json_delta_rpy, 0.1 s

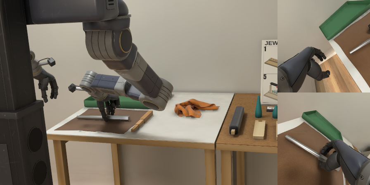R 554 34 801, 20 -1 -98, 98 0 20, 28, tips 15 26 125, 23 68 125, 7 68 125, -10 40 66, -21 39 59. L 528 289 881, 0 0 -100, -100 0 0, 43, tips 15 -18 124, 24 -76 125, 6 -76 125, -10 -40 66, -21 -39 60. Base. Camera -895 -644 1281, 91 34 -24, 33 -94 -7

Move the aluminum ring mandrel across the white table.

{"right": {"position": {"x": 0.6, "y": -2.1, "z": 8.0}, "grip": 0.28}}
